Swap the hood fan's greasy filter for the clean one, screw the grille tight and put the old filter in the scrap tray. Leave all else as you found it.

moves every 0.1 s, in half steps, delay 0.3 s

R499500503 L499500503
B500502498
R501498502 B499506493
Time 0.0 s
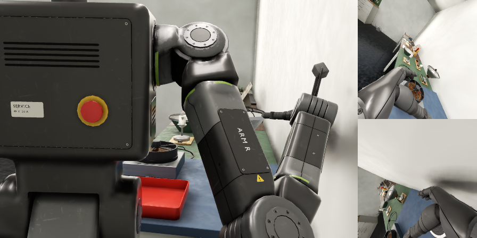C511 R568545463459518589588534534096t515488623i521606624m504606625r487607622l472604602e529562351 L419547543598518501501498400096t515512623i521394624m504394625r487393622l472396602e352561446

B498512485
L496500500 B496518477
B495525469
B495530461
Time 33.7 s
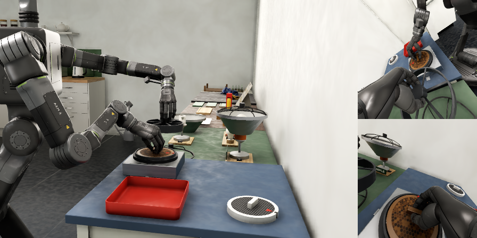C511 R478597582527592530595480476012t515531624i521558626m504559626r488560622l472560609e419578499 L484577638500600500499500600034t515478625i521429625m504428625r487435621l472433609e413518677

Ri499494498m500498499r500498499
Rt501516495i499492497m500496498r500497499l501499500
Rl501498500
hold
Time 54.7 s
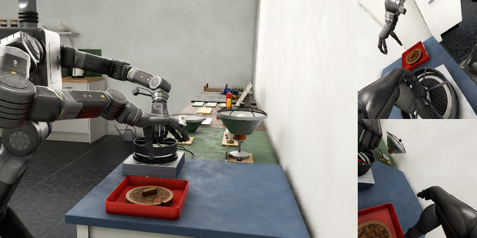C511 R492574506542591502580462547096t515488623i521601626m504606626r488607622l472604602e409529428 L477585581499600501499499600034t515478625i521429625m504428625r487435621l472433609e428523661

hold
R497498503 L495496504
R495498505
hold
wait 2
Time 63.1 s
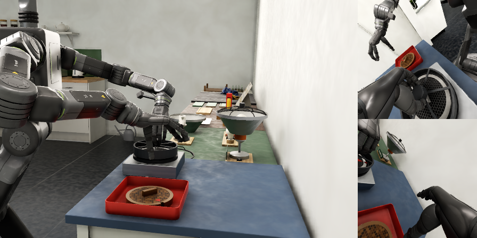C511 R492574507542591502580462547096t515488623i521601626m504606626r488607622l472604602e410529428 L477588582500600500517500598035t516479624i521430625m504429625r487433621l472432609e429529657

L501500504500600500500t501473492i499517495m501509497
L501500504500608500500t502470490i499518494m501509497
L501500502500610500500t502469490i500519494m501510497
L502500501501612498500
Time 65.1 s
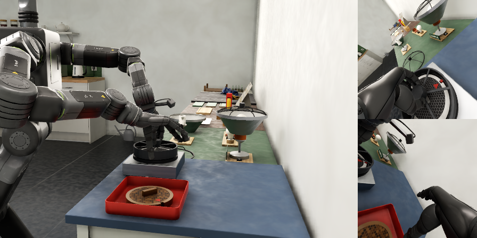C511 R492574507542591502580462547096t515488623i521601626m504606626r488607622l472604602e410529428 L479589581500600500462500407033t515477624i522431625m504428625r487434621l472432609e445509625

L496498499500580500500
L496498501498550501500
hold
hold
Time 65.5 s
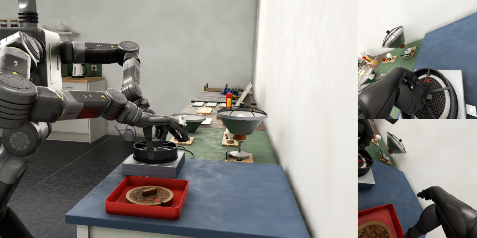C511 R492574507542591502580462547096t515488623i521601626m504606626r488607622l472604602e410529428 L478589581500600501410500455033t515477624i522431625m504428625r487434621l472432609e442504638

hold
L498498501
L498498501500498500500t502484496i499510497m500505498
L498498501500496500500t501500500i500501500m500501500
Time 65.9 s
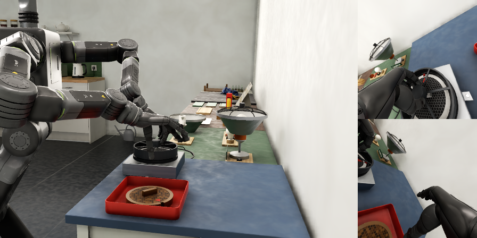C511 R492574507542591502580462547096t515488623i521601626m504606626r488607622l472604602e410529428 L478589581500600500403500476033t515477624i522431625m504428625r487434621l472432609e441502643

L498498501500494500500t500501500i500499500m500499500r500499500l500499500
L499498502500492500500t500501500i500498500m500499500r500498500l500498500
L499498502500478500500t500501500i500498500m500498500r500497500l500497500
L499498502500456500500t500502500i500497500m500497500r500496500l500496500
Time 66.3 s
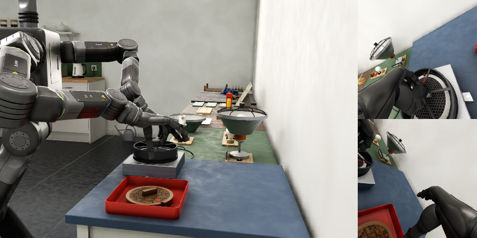C511 R492574507542591502580462547096t515488623i521601626m504606626r488607622l472604602e410529428 L478589581500600500403500475035t515479624i522430625m504428625r487434621l472432609e441502642

L501498504500428500500t501508500i500492500m500492500r500488500l500490500
L501498504500402500500i499492500r500488500l501491500
L501500504500388500500t500505500m500496500l501492500
L499500504502384499500l500495500
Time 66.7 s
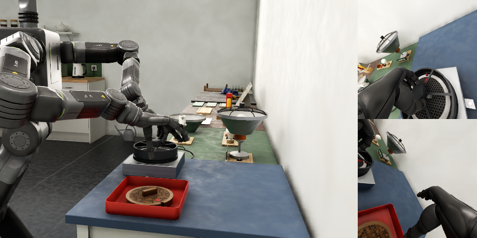C511 R492574507542591502580462547096t515488623i521601626m504606626r488607622l472604602e410529428 L478589581500600500411500455041t515481624i522427625m504424625r487430621l472428609e442503640

L499498504502384499500
L498498507500384500500e505528445
L498498507500382500500e505514445
L498496507500382500500e499530461
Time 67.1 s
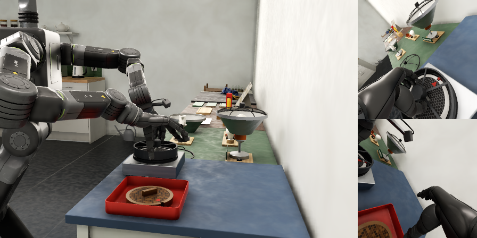C511 R492575507542591502580462547096t515488623i521601626m504606626r488607622l472604602e410529428 L479589581500600500467500406053t515487624i521420625m504419625r487419621l473418609e445512627

L495498505500382500500
L493500506500384500500
L495498505501384498500
L495498505499384498500e500506515
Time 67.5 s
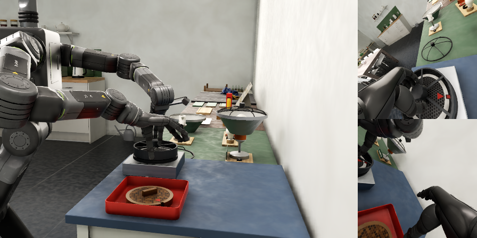C511 R492575507542591502580462547096t515488623i521601626m504606626r488607622l472604602e410529428 L479589582500600500546500411053t515488624i521420625m504419625r487419621l473417609e446517617

L495500505500382500500
L495498504500382500500
L492500502500382500500
L494496502499382498500
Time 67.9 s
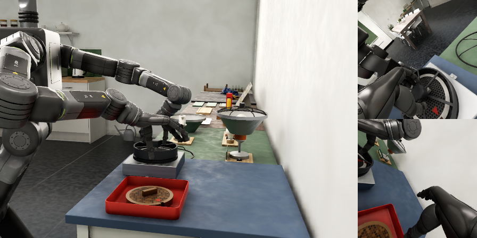C511 R492574507542591502580462547096t515488623i521601626m504606626r488607622l472604602e410529428 L478589583500600500596500471053t515488624i521420625m504419625r487419621l473417609e444523618

L494498502499382498500
L494498500499384498500
L496498499499392498500t500498500i500501500r500504500l500504500e454504600
L496496499499408498500t501490500i500505500m500503500
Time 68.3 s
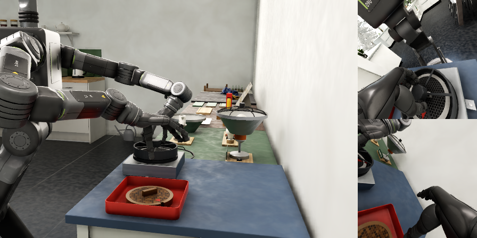C511 R492575507542591502580462547096t515488623i521601626m504606626r488607622l472604602e410529428 L478589583500600500587500550053t515488624i521420625m504419625r487419621l473417609e441526632

L496496499498438499500t500497500i500502500m500502500r500502500l500501500
L496498499498470499500t500493500i500503500m500502500r500501500l500501500
Lt499502500i500501500m500502500
L498498501500500500500l500501500
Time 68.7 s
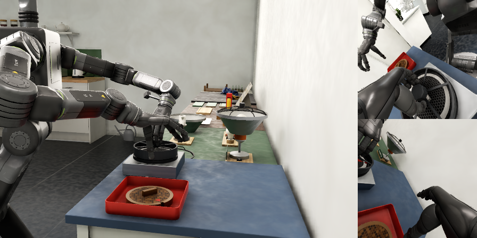C511 R492574507542591502580462547096t515488623i521601626m504606626r488607622l472604602e410529428 L477589582500600501535499594046t515483624i521422625m504420625r487422621l473420609e433527651

L498500501500500500500t500497500i500505500m500505500r500505500l500505500
Lm500505500
L497498503i500505500m500505500r500505500l500505500
Lt500501500i500505500m500505500r500505500l500505500
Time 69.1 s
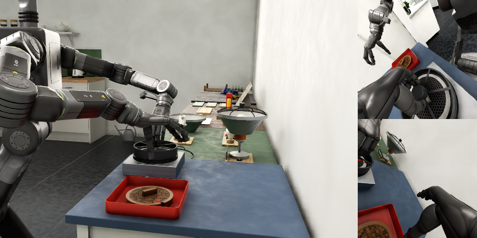C511 R492575507542591502580462547096t515488623i521601626m504606626r488607622l472604602e410529428 L477589582500600500528500596044t515483624i521424625m504423625r487423621l472421609e431527655

Li500502500m500502500r500505500l500505500
Lt501487498i500506499m500503499r500504500
Lt502473493i499512496m500506497
Lt503464488i499518495m500509497
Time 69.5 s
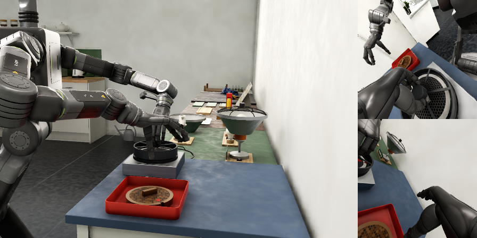C511 R492574507542591502580462547096t515488623i521601626m504606626r488607622l472604602e410529428 L477589582500600500528500596038t515481624i521429626m504428626r487430622l472428609e431527655

L498498501500516500500t503467489m500510497
L498498501500544500500t503467488i499520494m500512496r500502500l500502500
L498498501500574500500m501513496
L501498502500596500500
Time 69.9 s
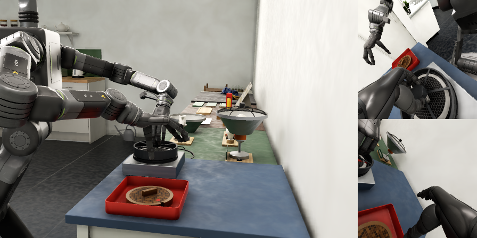C511 R492574507542591502580462547096t515488623i521601626m504606626r488607622l472604602e410529428 L477589582500600500528500596033t515477624i521429625m504428625r487433621l472430609e431527655

L501498502500610500500
L501498502500616500500
L501498502499618498500
L500498500500616500500
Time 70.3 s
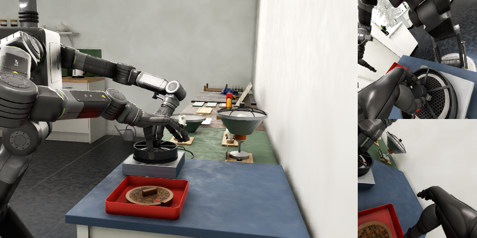C511 R492575507542591502580462547096t515488623i521601626m504606626r488607622l472604602e410529428 L478589583500600500572500569033t516476624i521429625m504428625r487434621l472432609e437527644

L500498500502616499500
L500498500502616499500
L500498500500616500500
L500498500500616500500t500468488e505486482
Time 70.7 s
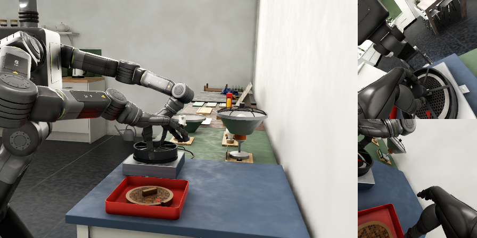C511 R492575507542591502580462547096t515488623i521601626m504606626r488607622l472604602e410529428 L478589583500600499600500497033t516476624i521429625m504428625r487434621l472432609e443523624

L500498500500618500500e502494499
L499498498501616498500e503476512
L499498498501616498500
L499498498500616500500
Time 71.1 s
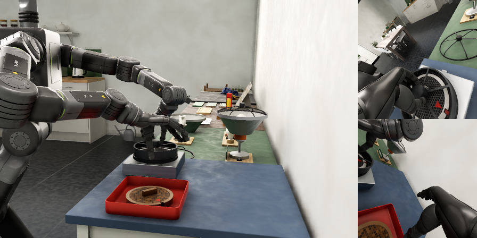C511 R492575507542591502580462547096t515488623i521601626m504606626r488607622l472604602e410529428 L479590582500600499568500427033t516476624i521429625m504428625r487434621l472432609e445520616

L498498499500616500500
L498498499500616500500
L496498499500612500500
L496498499500602500500
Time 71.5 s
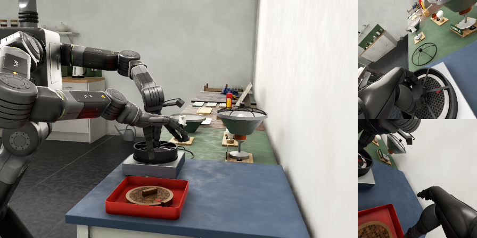C511 R492574507542591502580462547096t515488623i521601626m504606626r488607622l472604602e410529428 L479590582500600500496500400033t515476624i521429625m504428625r487434621l472432609e446514620

L496498501500586500500e488472553
L498498501500572500500e484494554
L498498501500560500500t497468488e484508552
L498498499498550501500
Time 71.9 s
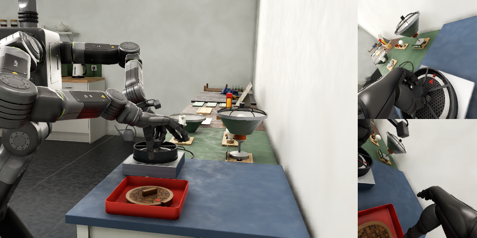C511 R492574507542591502580462547096t515488623i521601626m504606626r488607622l472604602e410529428 L479590581500600500430500429033t517476624i520429625m504428625r487434621l472432609e445506630

L498498499498536501500
L498496501500520500500t493468489i501521494m501510497
hold
Lt489469488
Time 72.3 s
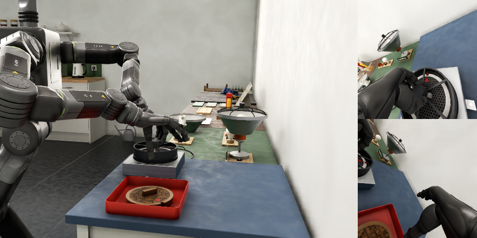C511 R492575507542591502580462547096t515488623i521601626m504606626r488607622l472604602e410529428 L478590581500600500408500461032t521476624i520429625m503429625r487434621l472432609e442505639

L498498501
L499498502498500499500t497477493i499515496m502509497
L499498502498492499500t497492498i500505499m501503499
L499498502500484500500t501500500i500499500m500499500r500499500l500499500
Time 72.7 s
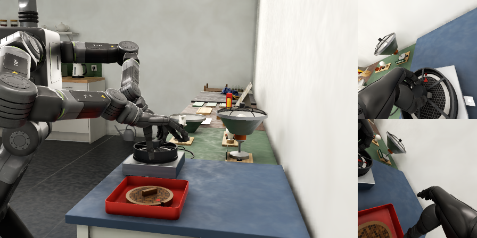C511 R492575506542591502580462547096t515488623i521601626m504606626r488607622l472604602e410529428 L478590581500600501406500465031t521475624i522430625m502429625r487434621l472432609e441504641

L501498502500480500500t500501500i500498500r500498500l500498500
L499498502500480500500t501501500i500498500m500498500r500497500l500497500
L499498502500482500500t501502500i500497500m500498500r500497500l500497500
L499496502500484500500t500506500i500495500m500495500r500493500l500493500
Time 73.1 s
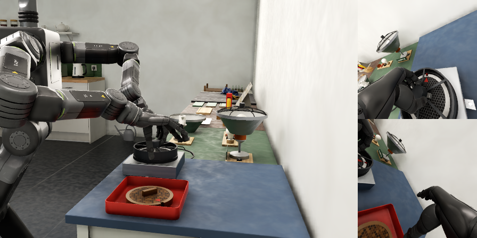C511 R492574507542591502580462547096t515488623i521601626m504606626r488607622l472604602e410529428 L478590581500600500409500458034t520477624i522429625m502427626r487434621l472432609e442505640

L498482501t497512500i499490500m501490500r500488500l500488500
L496464501t495503500i499497500m501498500r500494500l500494500
L493444504t496504500i499494500m501495500r500492500l500493500
L489432505499504498500t497507500i500491500m501492500r500490500l500490500
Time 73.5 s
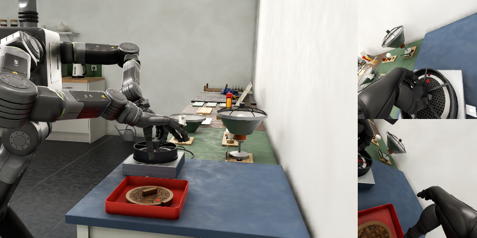C511 R492575507542591502580462547096t515488623i521601626m504606626r488607622l472604602e410529428 L479589581500600500415500447043t521482624i522425625m502423626r487428622l472426609e443506637

L483432505500516492500t498513500i500486500m501486500r500485500l500486498
L477436507501528487500t499517500i500486500m500483500r500483500l500487496
L469442509500534485500t500517499i500484499m500483499r500486500l500488495
L468444511499534484500t500514498i500487498m500487499r500489500l500492496
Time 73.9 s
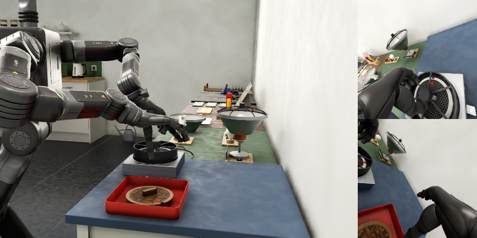C511 R492574507542591502580462547096t515488623i521601626m504606626r488607622l472604602e410529428 L478578581501600500414501449061t516490625i521414626m504414626r487416622l472412610e442500639

L465446510499534484500r500493500l500493496
L467448509499532484500r500494500l500495497
L471454508499528488500i500499500
L477464507499522490500
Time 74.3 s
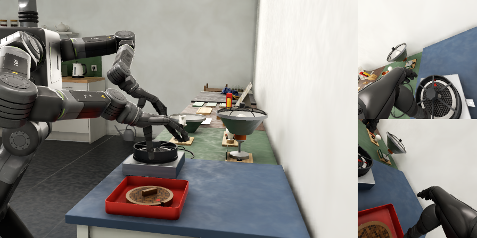C511 R492574507542591502580462547096t515488623i521601626m504606626r488607622l472604602e410529428 L472567583512599498405511469096t515510623i521396624m504395625r487398622l472400605e437492647

L487478506498512494500
L495492504499504498500
hold
hold
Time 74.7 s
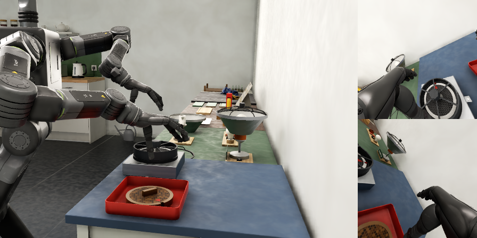C511 R492574507542591502580462547096t515488623i521601626m504606626r488607622l472604602e410529428 L468559584520598495403519487096t515512623i521394624m504394625r487393622l473398604e432486655

L498498501
hold
hold
hold
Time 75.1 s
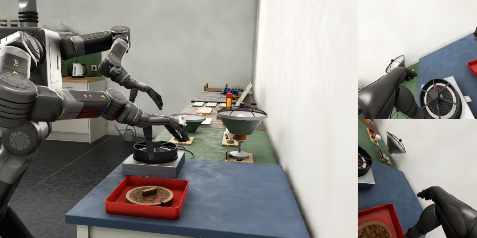C511 R492575507542591502580462547096t515488623i521601626m504606626r488607622l472604602e410529428 L468558584520598495403519487096t515512623i521394624m504394625r487393622l473398604e431486656

hold
hold
hold
hold
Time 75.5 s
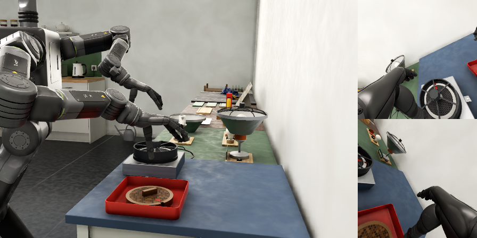C511 R492574507542591502580462547096t515488623i521601626m504606626r488607622l472604602e410529428 L467558584520598495403519487096t515512623i521394624m504394625r487393622l473398603e431486656

hold
hold
hold
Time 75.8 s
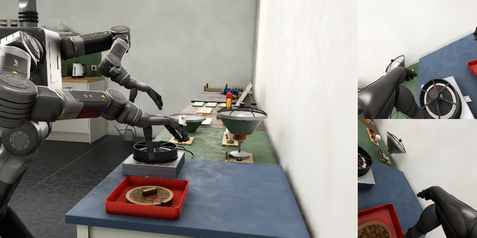C511 R492574507542591502580462547096t515488623i521601626m504606626r488607622l472604602e410529428 L468558584520598495403519487096t515512623i521394624m504394625r487393622l473398603e431486656

hold
hold
hold
hold
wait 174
done
